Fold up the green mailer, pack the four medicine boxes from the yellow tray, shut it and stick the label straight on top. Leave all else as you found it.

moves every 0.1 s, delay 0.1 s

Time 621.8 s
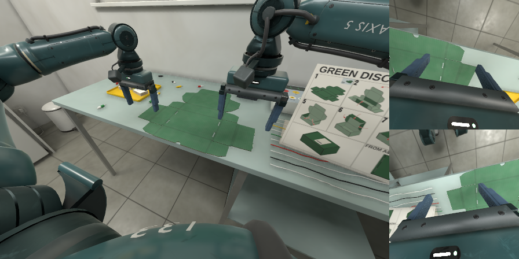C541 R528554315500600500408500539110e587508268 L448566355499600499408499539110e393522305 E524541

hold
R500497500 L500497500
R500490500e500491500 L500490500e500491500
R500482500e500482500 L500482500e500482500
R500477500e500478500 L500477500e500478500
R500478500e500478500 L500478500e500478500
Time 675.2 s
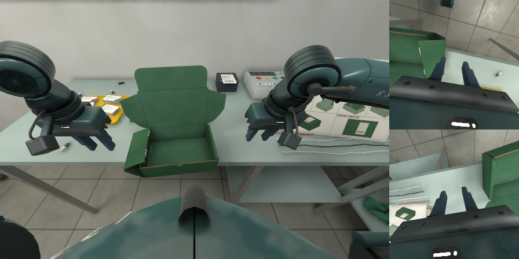C546 R539575311499597522400500495037e613526281 L435573300500600509400500500040e370515256 E500546

R449503526510496501500
R451505526511497501500
R462516525514498502500
R475527521515498502500
R488520512510498501500
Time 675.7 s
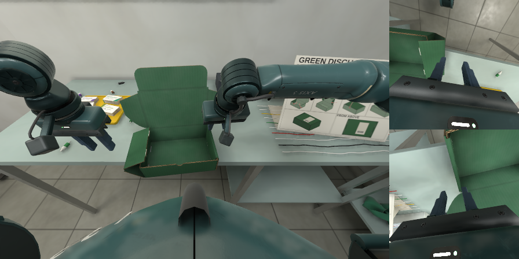C546 R513579325496591542401501489037e591527298 L435573300500600509400500500040e370515256 E500546

R497507504504499501500
hold
R501500500
R500503500500500500494
R500518501
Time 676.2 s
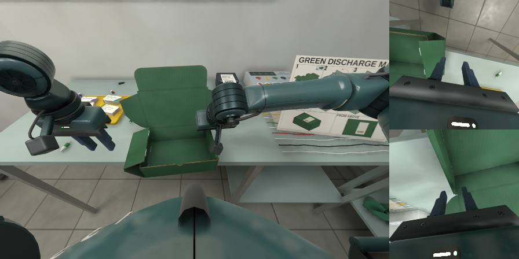C546 R510584328493586550401500487037e589530300 L435573300500600509400500500040e370515256 E500546

R501534501
R501540501
R500538500500500500488
R500524500
R500509500500500500486
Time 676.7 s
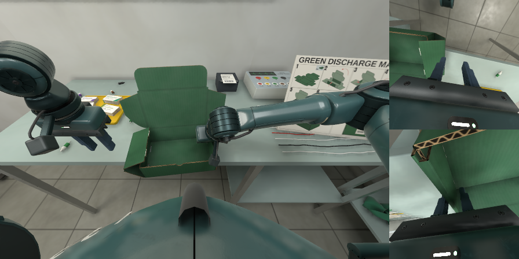C546 R510600328494587550401500487022e588539301 L435573300500600509400500500040e370515256 E500546

hold
hold
hold
hold
R503500504
R507500509500502500500
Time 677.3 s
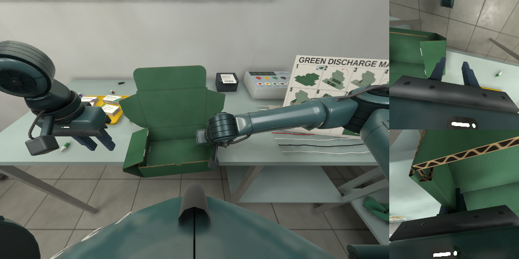C546 R510602328493587550401500487009e588540301 L435573300500600509400500500040e370515256 E500546

R514499515500503499500
R518499521500504499500 L502501504501499498540
R521500525500505500500 L510503524505498490540
R522500527500505500500 L519504545510497481540
R521500526500505500500 L523504555513496476535
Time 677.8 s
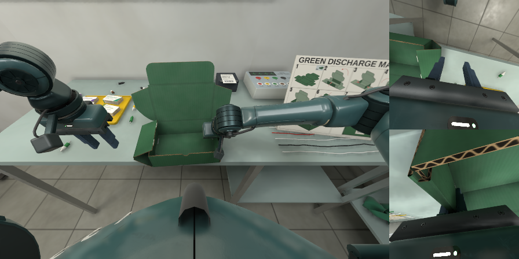C546 R517602338496587550400500493009e593539298 L437574304506599513400507498049e370516256 E500546

R519500523500505500500 L524503557514496475500e501509507
R514500517 L524503556514496476500
R509500511500502499500 L524505554513496477500
R504500505 L525513548510497482500
L525521539507498488500
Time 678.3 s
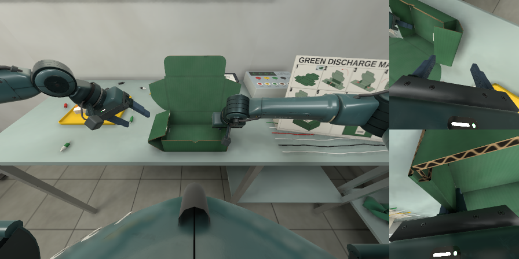C546 R526602349500587550400500499009e596539296 L449577334545581537413549498084e371522262 E500546

L518515522504499493500
L507505507
hold
hold
R500500500500500500500
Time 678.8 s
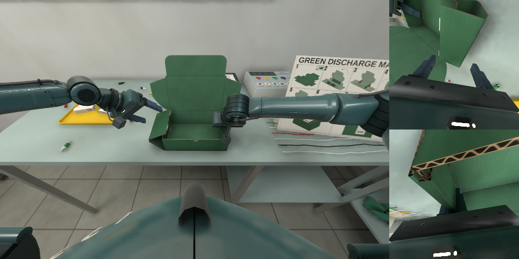C546 R526602349500587550400500500009e596539296 L457583345554573542419559500084e375525270 E500546

hold
hold
L500499500
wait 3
L509513507500500500504e509498513
L518524513
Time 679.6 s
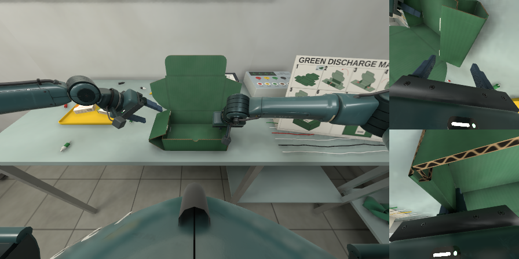C546 R526602349500587550400500500009e596539296 L457582345553573542419559500084e375525270 E500546

L516520510
L509508503500500500488
L508500500501499501500
L511498499502498502480
L513499499503498504500
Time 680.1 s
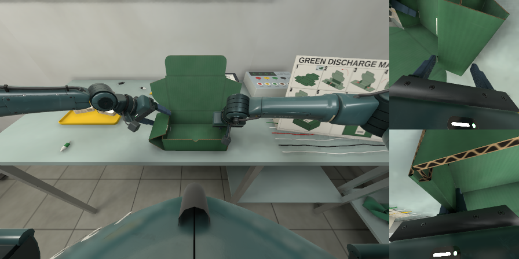C546 R526602349500587550400500500009e596539296 L464590349553573543419559500079e381525278 E500546

L514499499503498507484
L512500500502498509500
L509502500502499511481e517490514
L506505500502499514500e520488515
L505509500502499516500e524489517
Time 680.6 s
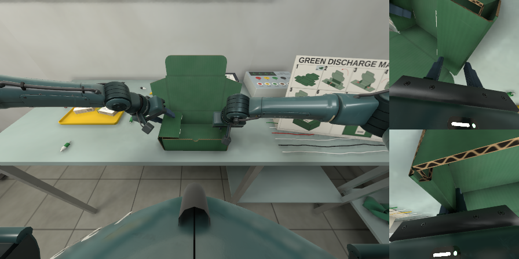C546 R526602349500587550400500500009e596539296 L470590348540578548411546500045e388520285 E500546

L504514500501499518500
L502518500500500518500
L500521500500500517500
L498521500500500516495
L498515500500500513500
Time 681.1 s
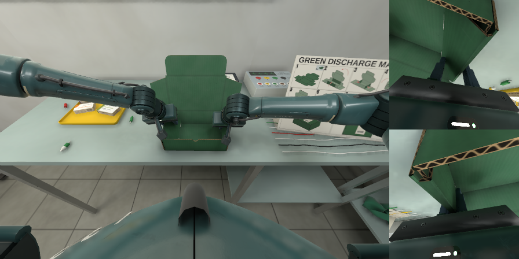C546 R526602349500587550400500500009e596539296 L471597349513586550401515500040e402516295 E500546

L497510500500500509480
L495508500500500505500
L495508499499500502490
L496507499499500500490
L496505500e498499499
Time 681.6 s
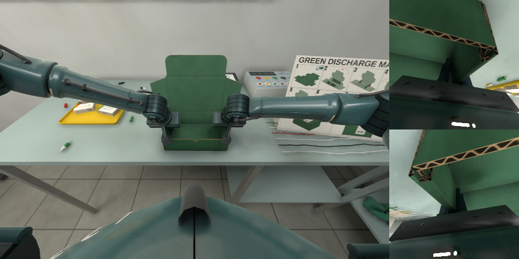C546 R526602349500587550400500500009e596539296 L469603348500587550400500500018e409517298 E500546

hold
hold
hold
L499503501501500500496
hold
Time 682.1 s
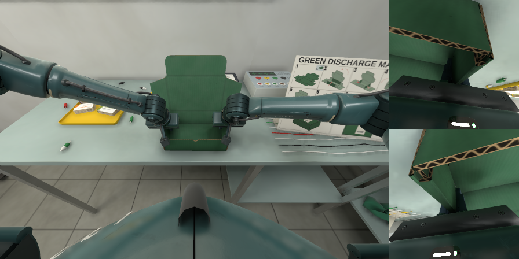C546 R526602349500587550400500500009e596539296 L468604348500587550400500500011e408517298 E500546

hold
L500509501e498511502
L500515501500500500497e496520503
L500521501500500500504e499520504
L499526500e501517504
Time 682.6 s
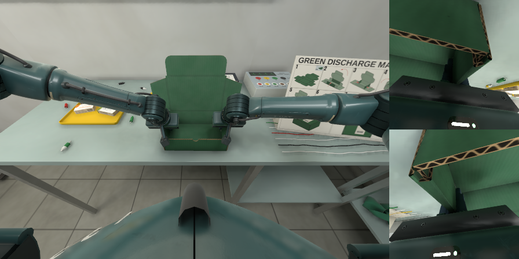C546 R527602349500587550400500500009e596539297 L469604349500587550400500500009e407520299 E500546

L499527500
L499526501500499500510
R499501501 L499525501
hold
hold
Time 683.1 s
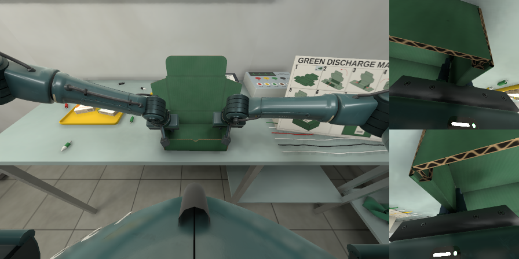C546 R527602349500587550400500500009e596539297 L469606349501588547400501501020e407521299 E500546

L497523503
L496525503504499504500
L495527503504498507500
L495530503
L496532503
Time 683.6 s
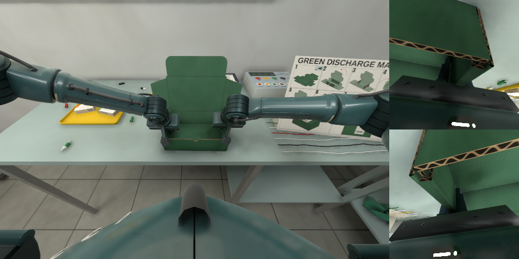C546 R527602349501587550400500500009e596539297 L468606349498588547400498501020e408521300 E500546

hold
L497530503505498502492
L498518503505498500500
L499507503505498498500
L499504503
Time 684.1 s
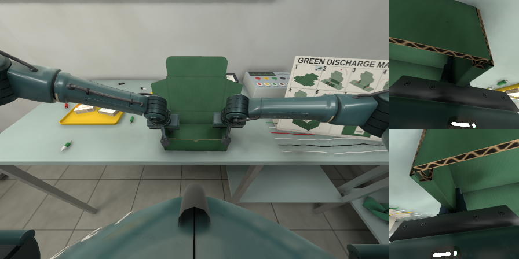C546 R527602349500587550400500500009e596539297 L469606348500589546400499501012e407521299 E500546

hold
hold
L499507502503500500500
hold
hold
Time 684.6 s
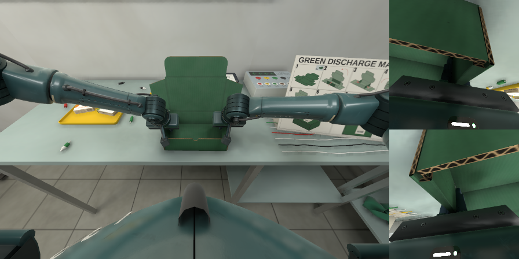C546 R526602349500587550400500500009e596539297 L469605349501587549400501500012e406521298 E500546

L499504501
L499500501502499501518
L499495501e500494499
L500489501501500500521e500491498
L500478500e497486495
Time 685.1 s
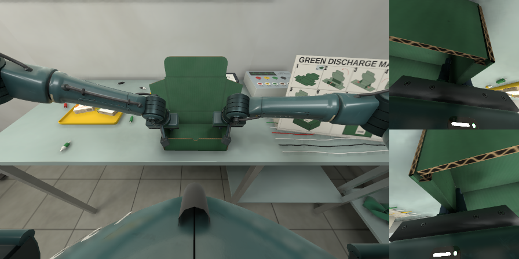C546 R526602349500587550400500500009e596539296 L468604348499587549400500500023e406520298 E500546

R500501500500500500507 L500466498499500499500e495481492
R500500499 L500458494496500500500e493477489
R500499499500500500517e499496501 L497454489493500500505e491476486
R500497500 L490459479491500500500e485479482
R499494500500500500510 L482468470490500500500
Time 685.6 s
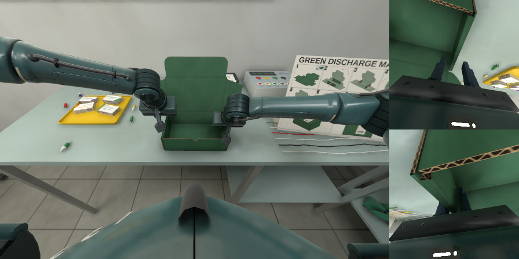C546 R526602349500587550400500500025e596538296 L468585346500590544400500500040e403510293 E500546

R499483498499500500500 L474482463490500500500
R500472496498500500500 L469493459491500500500
R501464488494500500500 L467498457491500500500e469502471
R503462479490500500505 L467499457490500501500
R511467471489500500500 L467498457490500501500
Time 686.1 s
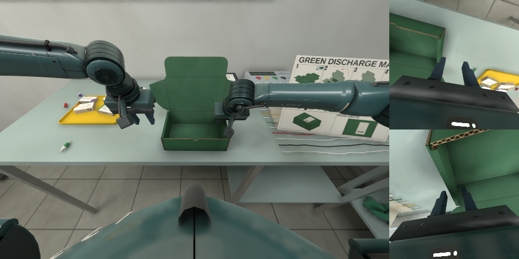C546 R526590346500589546400500500035e597532295 L454575325501596528400501500040e387506278 E500546

R519476466489500500500 L467499457490500500500
R526485463490500500500 L467498457491500500500
R530491462491500500500 L469498460491499501500
R532495461491500500500 L481500475494499501500
R532495462491500500500 L494501492
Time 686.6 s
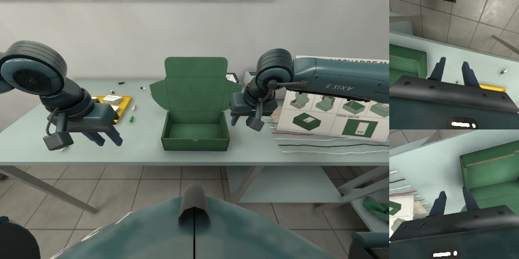C546 R537578328500596529400500499040e609526286 L437573302501599511400501500040e371515258 E500546

R532496462491500499500
R532496462491500499500
R532494462492501500500
R529495464492501500500
R518498478
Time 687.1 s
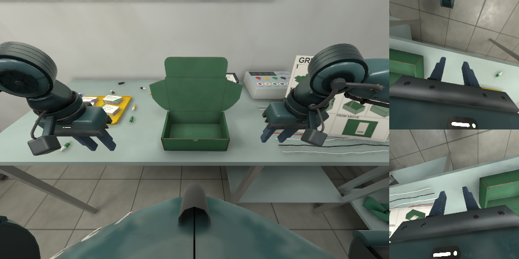C546 R555574307500599514400500499040e623528267 L435573300500600509400500499040e370516257 E500546

R506500493
R501501500499500500500
hold
L500500500
R500500500
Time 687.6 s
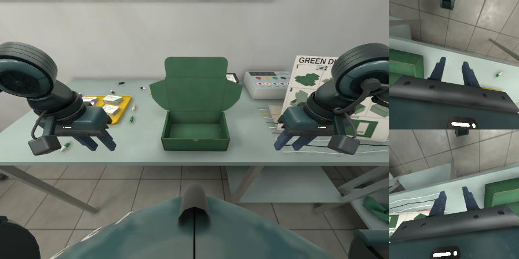C546 R560574301500600509400500500040e626529261 L435573300500600509400500499040e370516257 E500546

B500503498
B501509494
B502516490
B502522487
B502526484
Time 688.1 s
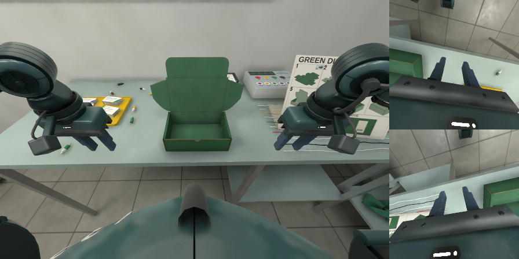C546 R560574301500600509400500500040e627529261 L435573300500600509400500499040e371516256 E500546

B503530481
B504533479
B504534479
B503533479
B503532480
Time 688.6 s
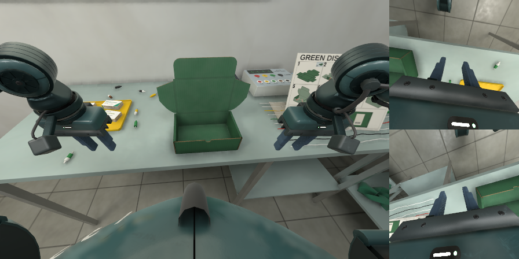C546 R560574301500600509400500500040e628529262 L435573300500600509400500499040e372516255 E500546

B503529481
B503525484
B502521487
B502515490
B501509494
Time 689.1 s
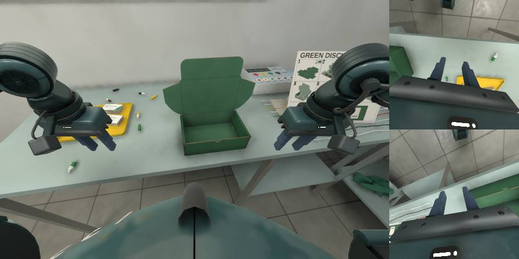C546 R560574301500600509400500500040e627529261 L435573300500600509400500499040e371516256 E500546

hold
hold
L489505519501501500540 B500500500
L477510540503502500540
L472512547503503500540
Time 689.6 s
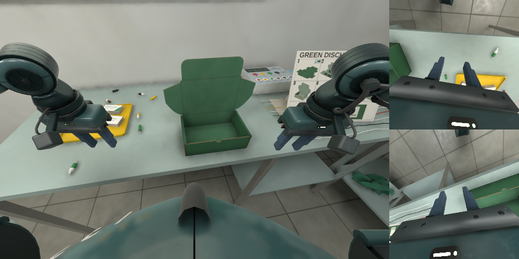C546 R560574301500600509400500500040e626529261 L431575306500599510400500500051e370517257 E500546

L473512546503503500540
L474511546504503500540e504501509
L473511547504503500534e505499511
L473511547504503500500e507500515
L473512547504503500500
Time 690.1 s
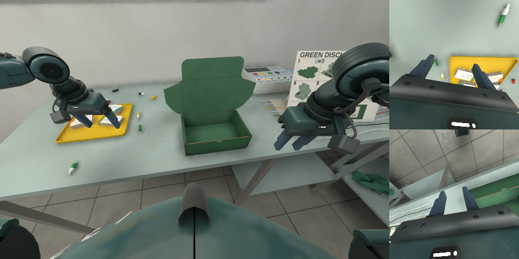C546 R560574301500600509400500500040e626529261 L416582331501599515400501506096e371519261 E500546

L473512547504503500500
L473511547504503500500
L474511547504503500500
L476510544504503500500
L485507527
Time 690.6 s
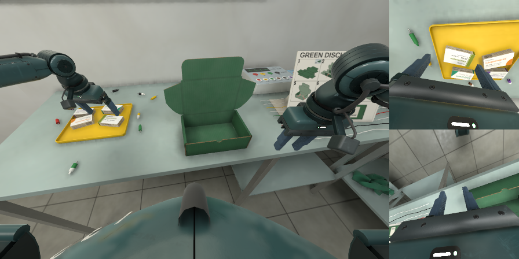C546 R560574301500600509400500500040e626529261 L401588356503598521401500512107e377522272 E500546

L495502509
hold
hold
L501517502500500500503e503502504
L501533504500499500497
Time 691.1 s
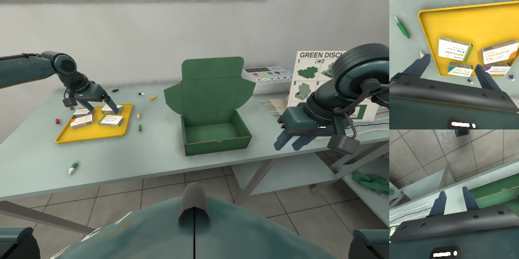C546 R560574301500600509400500500040e626529261 L399590361503597523401500513107e379523276 E500546

L500535504
L500528502500500500497
L501515501
hold
L500500500501500500497
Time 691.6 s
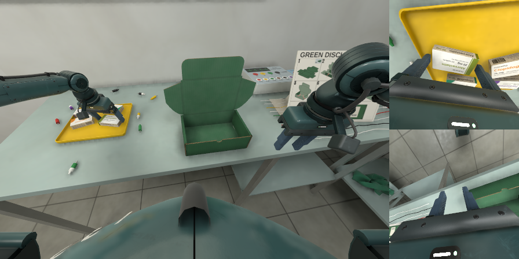C546 R560573301500600509400500500040e626529261 L399604362503597522401500512107e381528280 E500546

hold
L499500500500500500497
hold
L500500500500500500497
hold
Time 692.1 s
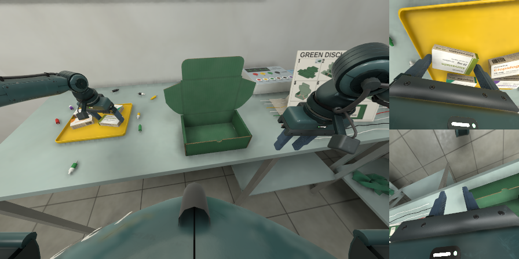C546 R560573301500600509400500500040e626529261 L399604362503597523401500512099e381528279 E500546

L500500500500500500497
hold
L500500500500500500497
hold
L500500500500500500497
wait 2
L500476500
